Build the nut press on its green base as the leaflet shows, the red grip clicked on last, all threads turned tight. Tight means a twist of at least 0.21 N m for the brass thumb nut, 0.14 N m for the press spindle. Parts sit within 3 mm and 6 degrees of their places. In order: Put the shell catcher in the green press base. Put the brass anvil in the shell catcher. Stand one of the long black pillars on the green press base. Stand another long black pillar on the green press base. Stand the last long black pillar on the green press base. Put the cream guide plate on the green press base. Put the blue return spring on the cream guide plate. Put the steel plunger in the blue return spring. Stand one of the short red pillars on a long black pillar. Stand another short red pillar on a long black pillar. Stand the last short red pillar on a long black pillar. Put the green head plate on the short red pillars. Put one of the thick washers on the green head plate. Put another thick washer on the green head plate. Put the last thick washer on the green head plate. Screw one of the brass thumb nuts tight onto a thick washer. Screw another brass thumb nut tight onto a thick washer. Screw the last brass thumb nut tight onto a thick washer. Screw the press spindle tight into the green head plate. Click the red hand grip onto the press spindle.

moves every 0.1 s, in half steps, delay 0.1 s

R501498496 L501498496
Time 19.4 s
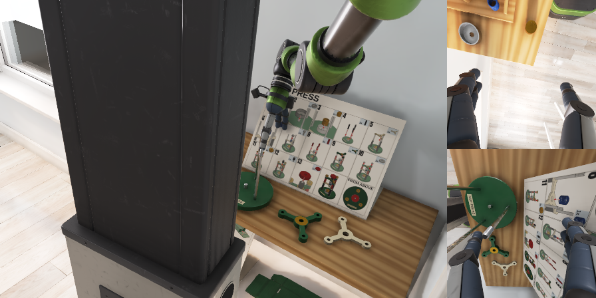C532 R551648504500600500549500587126t500425646i512574647m488574647e557569436 L422648551500600500451500413126t500575645i512426647m488426647e448574483

R504502491504506501500
R507506483510514500500
R515514470519530497500
R524520458525546494500 L501496496
R538522446528560493500
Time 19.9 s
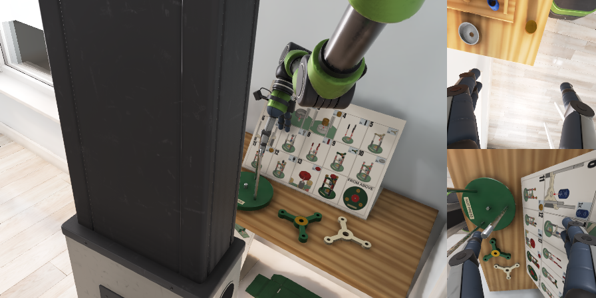C532 R552650502501600506558494582126t500425646i512574647m488574647e558574430 L422649551500600500451500413126t500575645i512426647m488426647e448574483

R549518440526570492500
R565512441518578493500
R577506447509582495500
R588498451500582502500
R593492456495582507500
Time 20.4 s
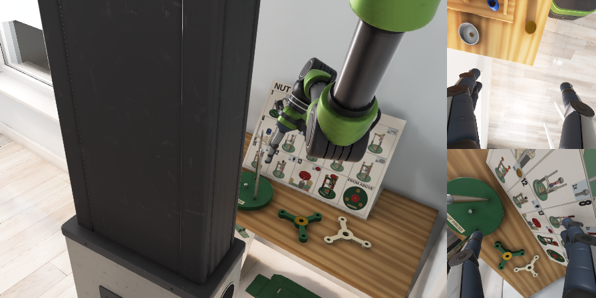C532 R564653491513598516590482541126t500425646i512574647m488574647e560587406 L422648551500600500451500413126t500575645i512426647m488426647e448574483

R601486457492582513500
R605482458489580516500
R603482459490576521500
R594480462492570521500
R577484469495556517500
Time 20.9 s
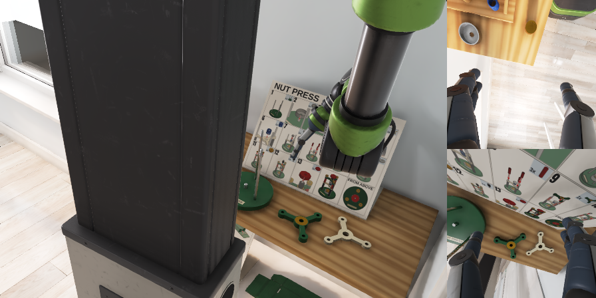C532 R585650483507600503599493486126t500425646i512574647m488574647e565589399 L422648551500600500451500413126t500575645i512426647m488426647e448574483

R557488478498542512500
R535492486499526508500
R518494491
hold
hold
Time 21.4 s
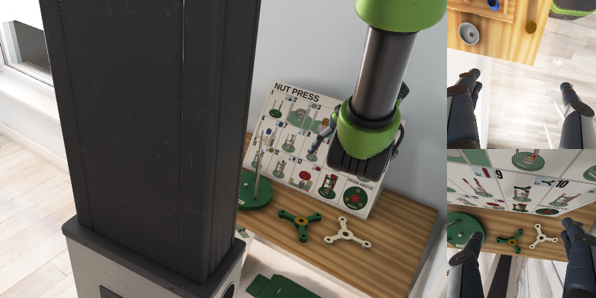C532 R594648479500600500593500462126t500425646i512574647m488574647e569590397 L422648551500600500451500413126t500575645i512426647m488426647e448574483

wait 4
R503498496
hold
hold
hold
R501500496 B500501499
B497506491
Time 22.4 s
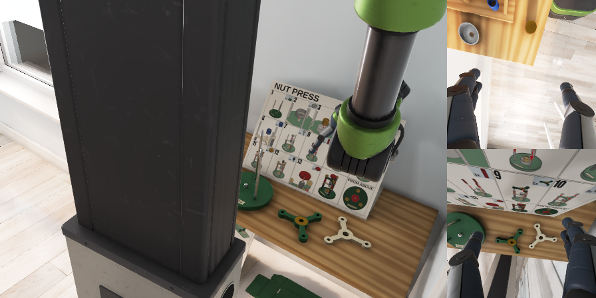C532 R595648479500600500593500462126t500425646i512574647m488574647e569590397 L422648551500600500451500413126t500575645i512426647m488426647e448574483

B492516478
B486527463
B481537450
B478545439
B475551431
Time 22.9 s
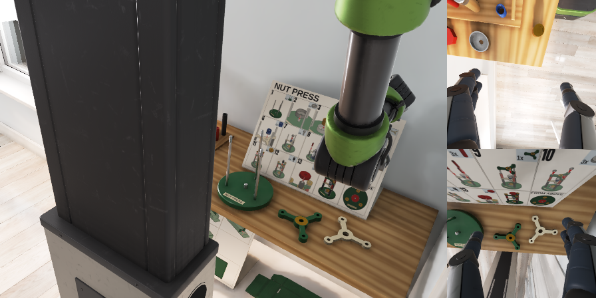C532 R593649467499600500587501451126t500425646i512574647m488574647e554590387 L430648559500600500441500419126t500575645i512426647m488426647e446574490

R496498501 B474555426
B474555425
B476554427
B477550432
B480544439
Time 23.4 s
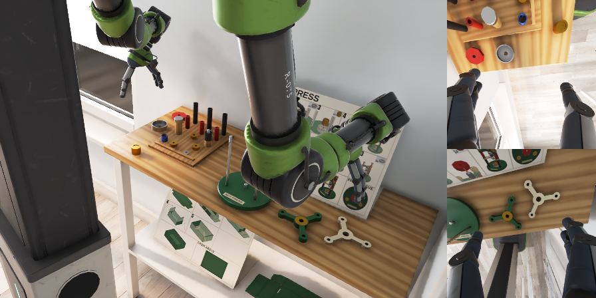C532 R581648446500600500573500432126t500425646i512574647m488574647e529589378 L446648574500600500423500436126t500575645i512426647m488426647e446574502

B483535450
B487525464
B492515479
hold
hold
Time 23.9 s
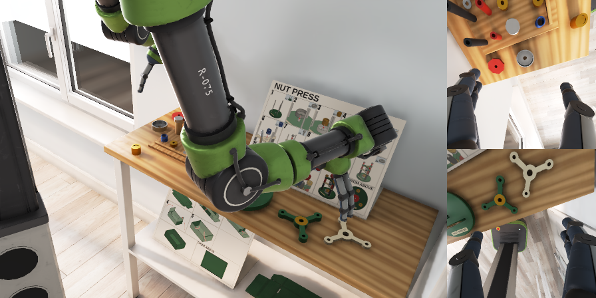C532 R572648434500600500561500421126t500425646i512574647m488574647e509589375 L459649582500600500414500449126t500575645i512426647m488426647e447574511

hold
hold
hold
hold
hold
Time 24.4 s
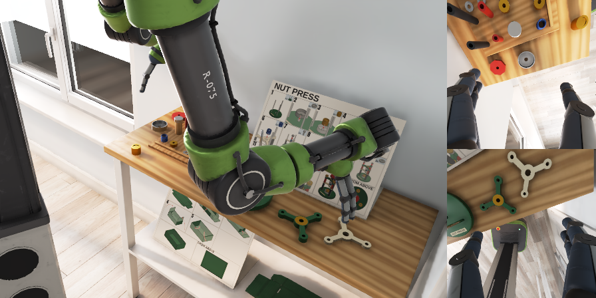C532 R573649433500600500561500421126t500425646i512574647m488574647e509590375 L460648582500600500414500449126t500575645i512426647m488426647e447574511

hold
hold
hold
hold
hold
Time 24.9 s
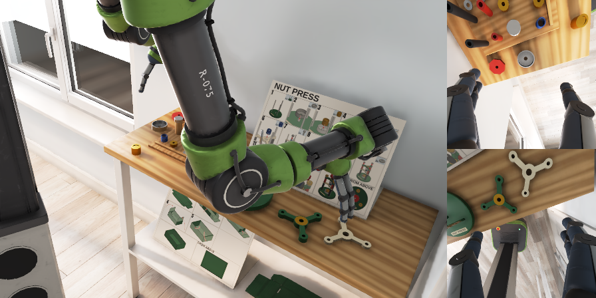C532 R572648434500600500561500421126t500425646i512574647m488574647e509590375 L460648582500600500414500449126t500575645i512426647m488426647e447574511

hold
R498502498 L498500498
R498512498e504512503 L498512498e502512502
R501530496e504530503 L501528496e502530502
R501550496e504546503 L501548496e502544502
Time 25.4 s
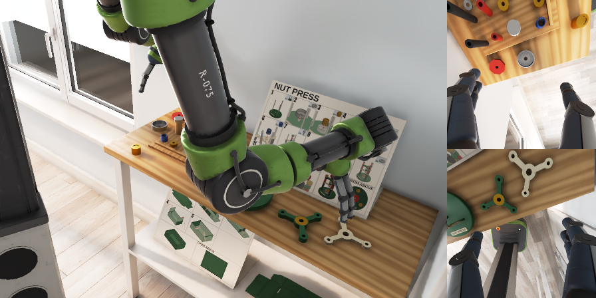C532 R572649434500600500561500421126t500425646i512574647m488574647e509591375 L459650582500600500414500449126t500575645i512426647m488426647e447575511

R500562498e504552503 L501560496e503548505
R500562498e504552503 L500560498e503548507
R498558498e504552503 L498556498e503550505
R498552498e502552500 L498550498e502552502
R498540498e502554500 L499540496e500554498
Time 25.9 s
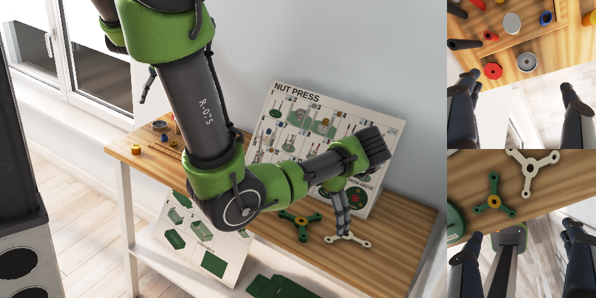C532 R572661434500600500561500421126t500425646i512574647m488574647e509600375 L460661582500600500414500449126t500575645i512426647m488426647e447584511

Re502538500 Le500540498
hold
hold
hold
L498500498t500499500i500501500m500501500
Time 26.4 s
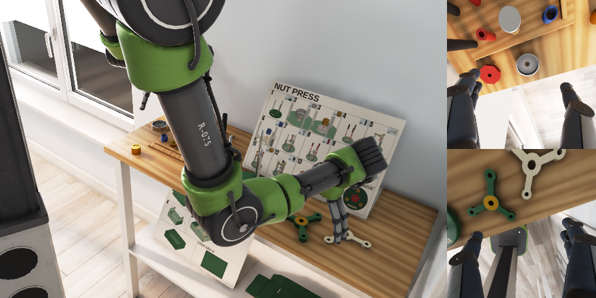C532 R572666434500600500561500421126t500425646i512574647m488574647e509607375 L460666582500600500414500449126t500575645i512426647m488426647e447592511

L498502500502506498500t500491500i500509500m500509500
L498508502502512498500t500488500i500512500m500512500
L496510501502518498500t500489500i500511500m500511500
R499500496 L496512499502520498500t500489500i500511500m500511500
L494510497502522498500t500489500i500511500m500511500
L493506493502522498500t500489500i500511500m500511500
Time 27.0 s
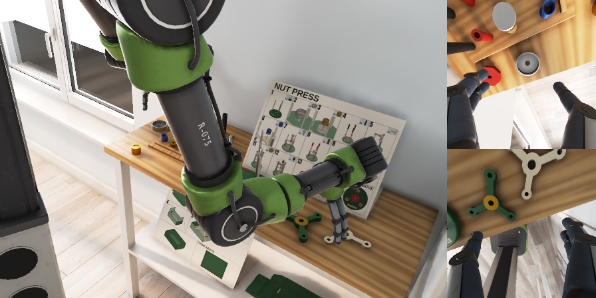C532 R572666434500600500561500421126t500425646i512574647m488574647e509607375 L459668583501600501410501457105t500562646i512440647m488440647e447592510

L494502489502524498500t500489500i500511500m500511500
L493500482500524500500t500494500i500503500m500503500
L494500479500524502500t500492500i500506500m500506500
L494504477497522504500t500498500i500503500m500503500
L496520479499518504500t500496500i500504500m500504500
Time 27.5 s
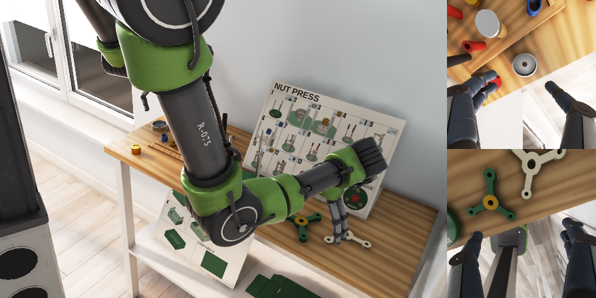C532 R572666433500600500561500421126t500425646i512574647m488574647e509607375 L458669581502600501404502472079t500548646i512452647m488452647e446596505

L497538481500514502500t500494500i500504500m500504500
L498544487t500482498i500513499m500513499
L497540491500504500500t500497500i500503500m500503500
L499526496t500505500i500499500m500499500
L498512498i500495500m500495500
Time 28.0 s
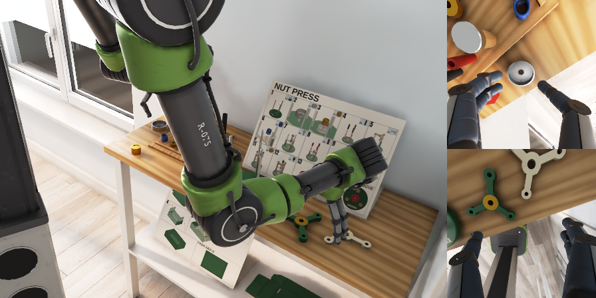C532 R572666433500600500561500421126t500425646i512574647m488574647e509607375 L457676578500600500402500482058t500536645i512461647m488461647e446597502

hold
hold
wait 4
L499496496
hold
hold
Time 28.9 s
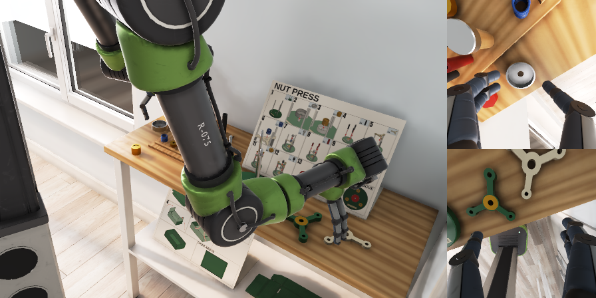C532 R572666433500600500561500421126t500425646i512574647m488574647e509607375 L457677578500600500402500482070t500544646i512457647m488457647e446597503

hold
L500510498
L500522500
L500536500
L500540498
L500536498
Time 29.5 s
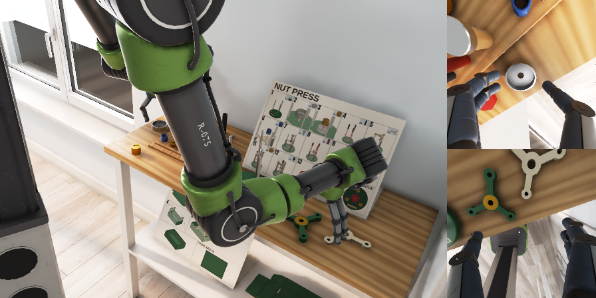C532 R572666433500600500561500421126t500425646i512574647m488574647e509607375 L457680578500600500402500482070t500544646i512457647m488457647e446596504

L500526498
L498514498
L499506496
hold
hold
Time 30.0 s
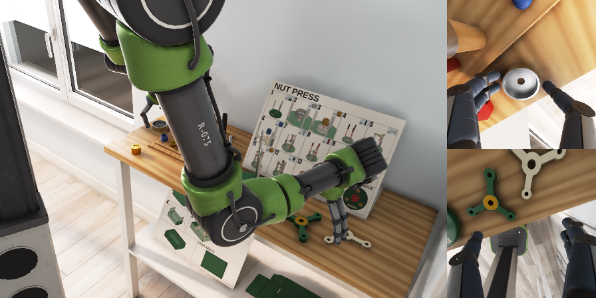C532 R572666433500600500561500421126t500425646i512574647m488574647e509607375 L458686578500600500402500482070t500544646i512457647m488457647e447594507

Lt500496500i500504500m500504500
Lt500495500i500505500m500505500
Li500505500m500505500
Lt500495500i500505500m500505500
Lt500495500i500505500m500505500
Lt500495500i500505500m500505500
Lt500495500i500505500m500505500
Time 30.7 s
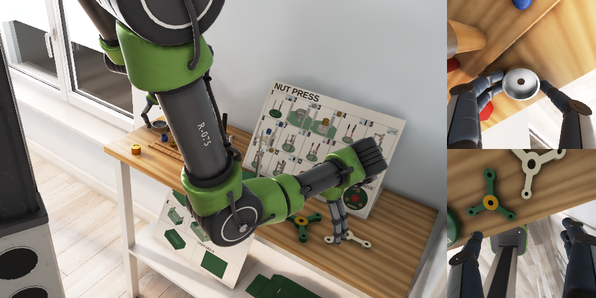C532 R572666433500600500561500421126t500425646i512574647m488574647e509607375 L458686578500600500402500482055t500537646i512464647m488464647e447594507

Lt500499500i500501500m500501500
Lt500495499i500503500m500503500
Lt500490498i500507499m500507499
L498494498t500485497i500510498m500511498
L498478498500502500500t500487497i500511498
L501456496500504500500t500486497i500512498m500512498
L504428491498516498500t500487497
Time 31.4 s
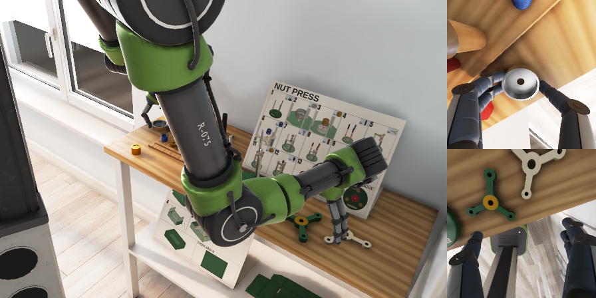C532 R572666433500600500561500421126t500425646i512574647m488574647e509607375 L458684578500600500402500482051t500534645i512466647m488466647e447595505

L507410485499528496500
L510404477497540493500
L513410472497544493500
L518420467497548495500
L522430465497548495500
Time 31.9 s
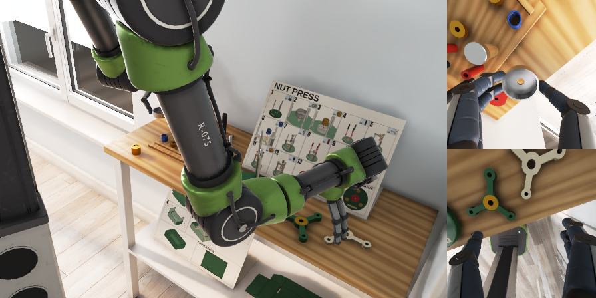C532 R572666433500600500561500421126t500425646i512574647m488574647e509607375 L459669575503600499400503501051t500534645i512466647m488466647e444601496

L527438462497550495500
L529442461497550495500
L532448457498550498500
L532450455498550498500
L535454451498548500500
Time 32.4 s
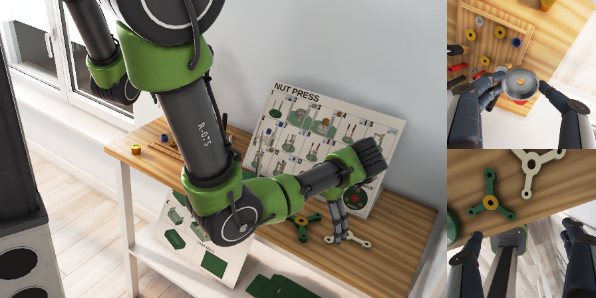C532 R572666433500600500561500421126t500425646i512574647m488574647e509607375 L465656568505600495407506536051t500534645i512466647m488466647e442606486

L537456450498548500500
L540460448498550500500
L540462448498550498500
L540464444498550498500
L543464443500548500500
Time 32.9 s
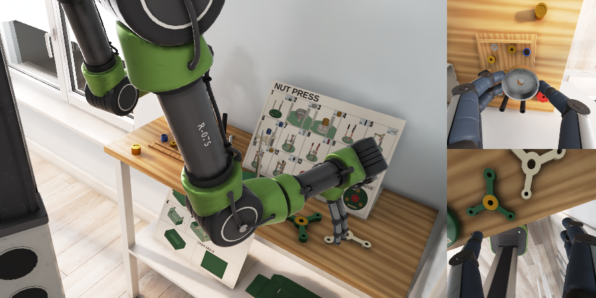C532 R572666433500600500561500421126t500425646i512574647m488574647e509607375 L473648558503600493425507566051t500534645i512466647m488466647e441608477

L545466441500548500500
L547468441500550500500
L547470439500550500500
L549472440500550500500
L550474438500550500500
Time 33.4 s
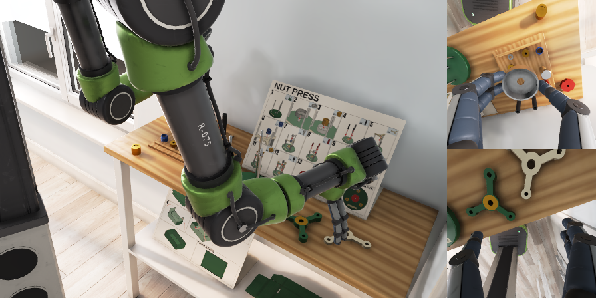C532 R572666433500600500561500421126t500425646i512574647m488574647e509607375 L482641546500600492453507588051t500534645i512466647m488466647e440610470

L550474436500548498500
L552476434500548498500
L553476432500548498500
L553478432502550498500
L553478432502550498500
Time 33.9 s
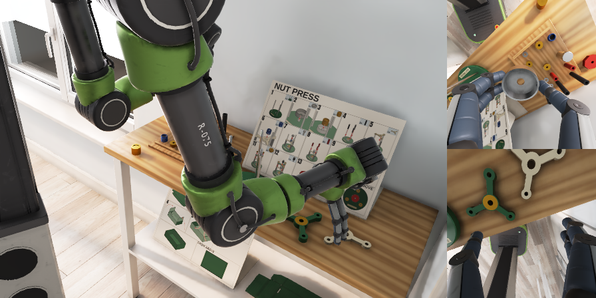C532 R572666433500600500561500421126t500425646i512574647m488574647e509607375 L493636533497600493486506599051t500534645i512466647m488466647e438611465

L553480432502550498500
L555480433500550498500
L557482431500550498500
L557482431501548496500
L555484429503548496500
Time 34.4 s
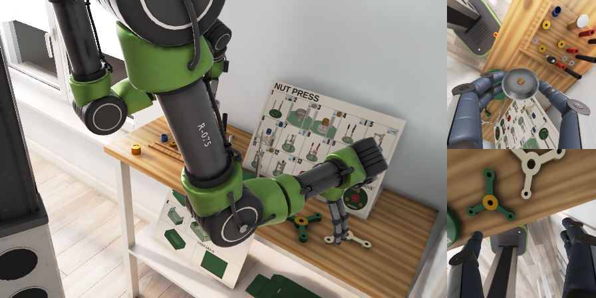C532 R572666433500600500561500421126t500425646i512574647m488574647e509607375 L506632518496600496525505597051t500534645i512466647m488466647e437611461

L555484429503548496500
L555486429501550496500
L557488429501550496500
L557490429501550496500
L557492429501550496500
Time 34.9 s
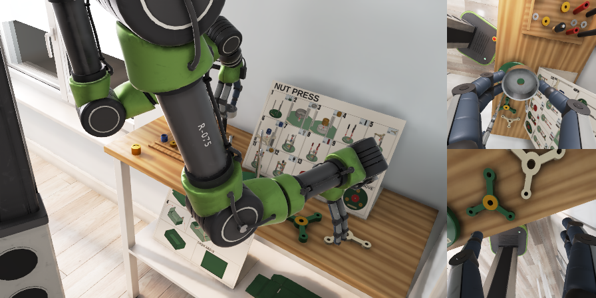C532 R572666433500600500561500421126t500425646i512574647m488574647e509607375 L517629505497600499554503584051t500534645i512466647m488466647e438611460

L557496429501548496500
L557500429501548496500
L550506436501544496500
L542514445499538496500
L527524462498526498500
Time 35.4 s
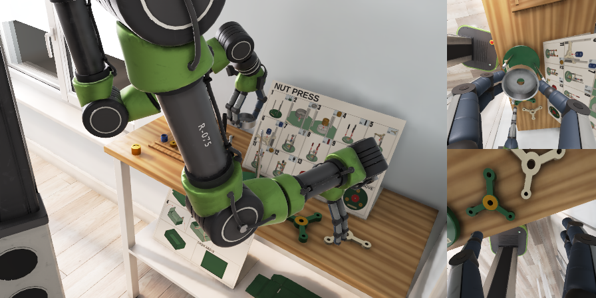C532 R572666433500600500561500421126t500425646i512574647m488574647e509607375 L530629490499600501581500558051t500534645i512466647m488466647e441611459

L514530478
L506522491
hold
hold
L498500500
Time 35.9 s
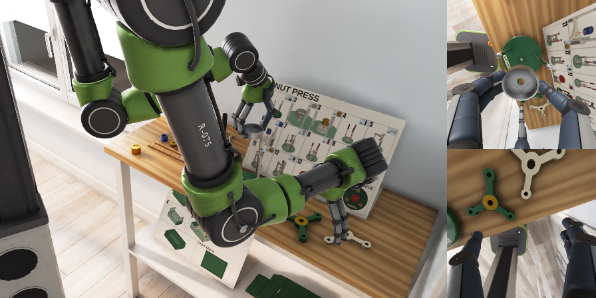C532 R572666433500600500561500421126t500425646i512574647m488574647e509607375 L533633486500600500586500551051t500534645i512466647m488466647e440611459

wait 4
L496498499
hold
hold
L498516502
L499534504498500502500
L499560504
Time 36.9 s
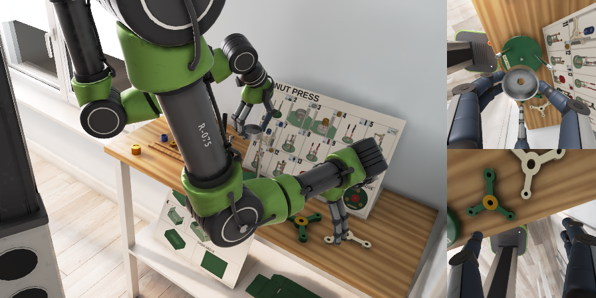C532 R572666433500600500561500421126t500425646i512574647m488574647e509607375 L533636486499600500586501551051t500534645i512466647m488466647e440611458

L500576502
L498588500
L496592499
L496594499
L498592500
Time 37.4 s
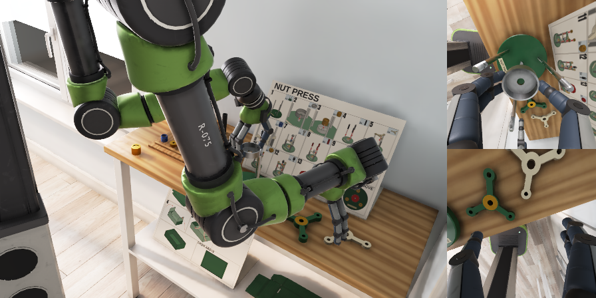C532 R572666433500600500561500421126t500425646i512574647m488574647e509607375 L533653487499600499586502551051t500534645i512466647m488466647e436611458

L498590498
L498584498
L496568499
L498548500
L498526500
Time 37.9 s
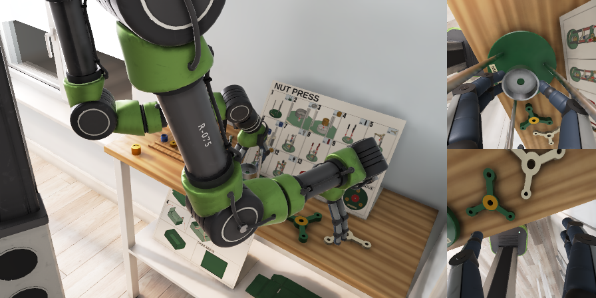C532 R572666433500600500561500421126t500425646i512574647m488574647e509607375 L533669487499600499586502551051t500534645i512466647m488466647e435611457

hold
hold
hold
L498512500
L498526498
L498534498
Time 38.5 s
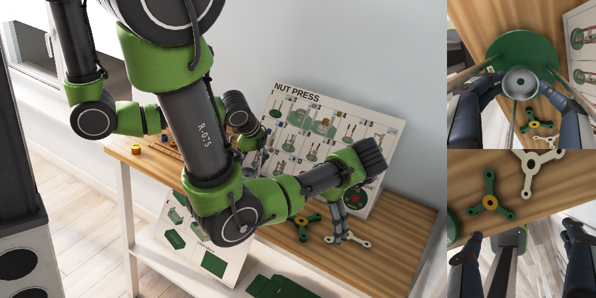C532 R572666433500600500561500421126t500425646i512574647m488574647e509607375 L533672487499600499586502551051t500534645i512466647m488466647e435611457

L498532498
L498528500
L498526500
L498524500
L498522500
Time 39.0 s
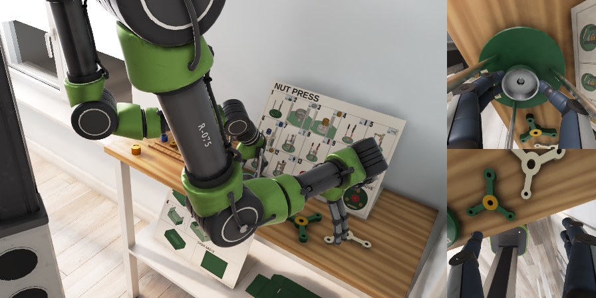C532 R572666433500600500561500421126t500425646i512574647m488574647e509607375 L533678487499600499586502551051t500534645i512466647m488466647e435611457

L498516500
hold
hold
Lt500488498i500512497m500513497
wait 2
Lt500494499i500506499m500506499
Lt500499500i500500501m500499500
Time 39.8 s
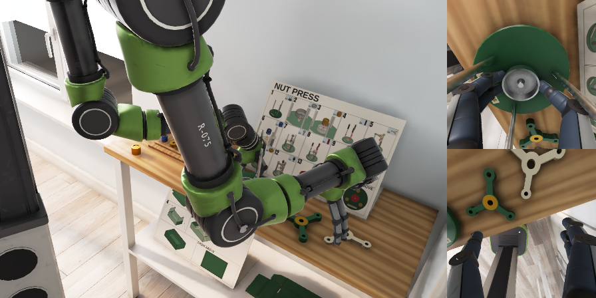C532 R572666433500600500561500421126t500425646i512574647m488574647e509607375 L533681487499600499586501551052t500535645i512466646m488466646e436611458

Lt500501500i500498500m500498500
Lt500502500i500497500m500497500
Lt500503500i500496500m500496500
Lt500504500i500496500m500496500
Lt500504500
Lt500504500m500499500
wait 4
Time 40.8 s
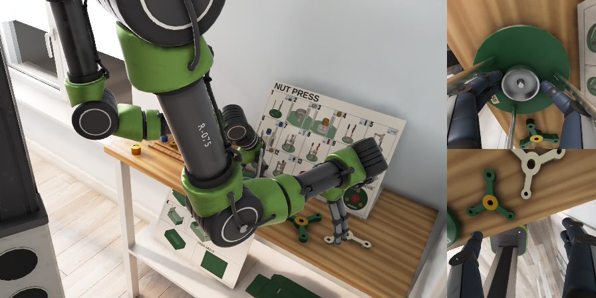C532 R572666433500600500561500421126t500425646i512574647m488574647e509607375 L533681487499600499586501551063t500541645i512461646m488461646e436611457

L498490500
L498474500
L498450500
L498428500t500499500
L498410498
L498402498
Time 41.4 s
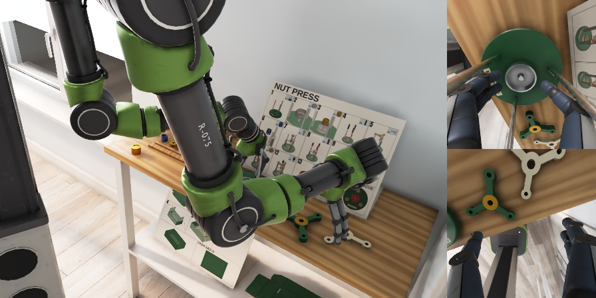C532 R572666433500600500561500421126t500425646i512574647m488574647e509607375 L533673487499600499586501551063t500541645i512461646m488461646e435611457

L500398498
L498396500
L500396500
L498396500
L498404500
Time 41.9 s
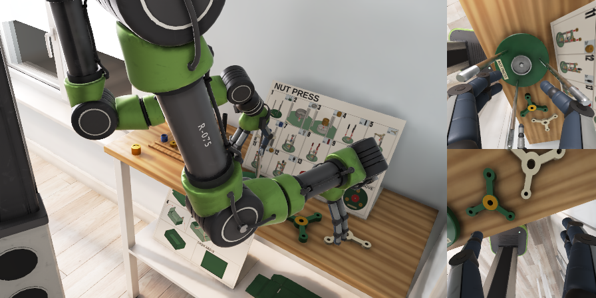C532 R572666433500600500561500421126t500425646i512574647m488574647e509607375 L533650487499600499586501551063t500540645i512461646m488461646e436611458

L498416500
L498438500
L498464500
hold
hold
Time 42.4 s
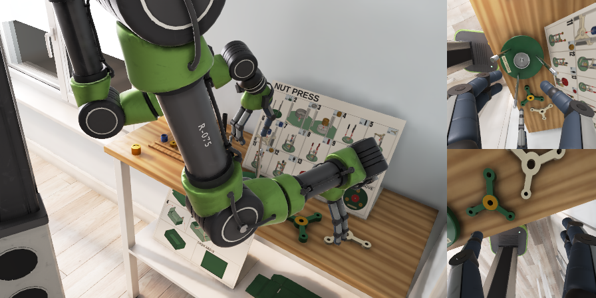C532 R572666433500600500561500421126t500425646i512574647m488574647e509607375 L533639487499600499586501551063t500540645i512461646m488461646e439611458

hold
L498498498
L496498497t500496500i500504500m500504500
L492494497500494502500t500489500i500511500m500511500
L485492495500488502500t500496500i500503500m500503500
L473488493499476504500t500498500i500502500m500502500
L461484493499468504500t500496500i500505500m500505500
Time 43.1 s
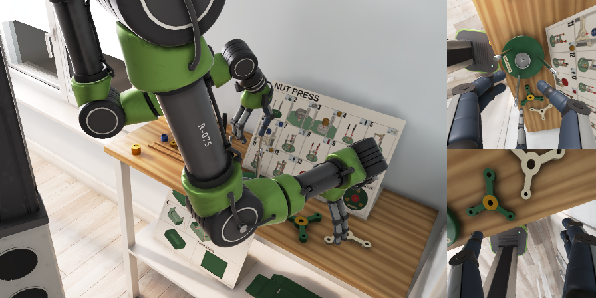C532 R572666433500600500561500421126t500425646i512574647m488574647e509607375 L532638486498600499584502553049t500533645i512467647m488467646e439611458

L450484495497458506500i500505500m500505500
L441486500497454506500i500505500
L434492507497452506500t500497500m500502500
L428496514497452504500t500492498i500506499m500506499
L423502523497450504500t500498500i500502500m500502500
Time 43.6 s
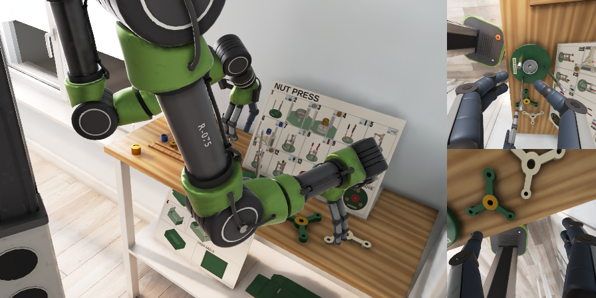C532 R572666433500600500561500421126t500425646i512574647m488574647e509607375 L521635486496600496564506577041t500529645i512471647m488471646e433611457

L417506530498450502500t500501500i500500501
L410512539500450502500t500504501i500498500
L404520546500452502500i500499500m500499500
L397526555502452502500
L391532562502452500500
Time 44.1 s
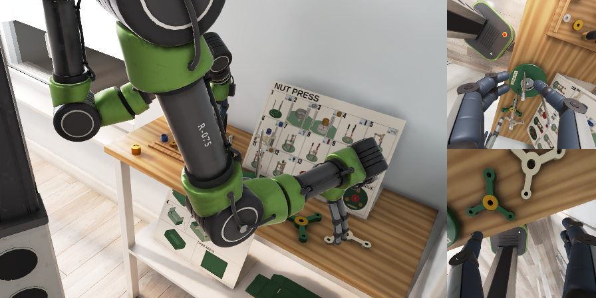C532 R572666433500600500561500421126t500425646i512574647m488574647e509607375 L506637492497600493536508593039t500529645i512472647m488473646e425611454

L388536567502452500500
L388542571504454501500
L387544573504456501500
L387548575506458501500
L389550576506460501500
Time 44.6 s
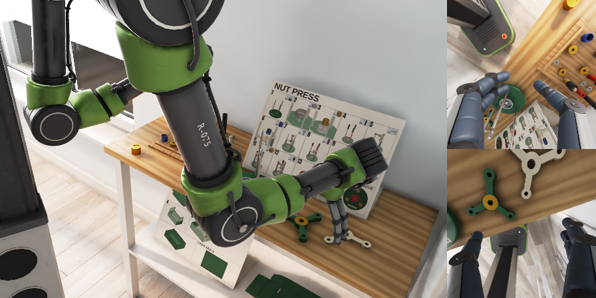C532 R572666433500600500561500421126t500425646i512574647m488574647e509607375 L483645506499600493503507600040t500529645i512472647m488472646e414610446

L389552574506462501500
L391554574506464501500
L391556574506466501500
L394562572508466501500
L396566569508468503500
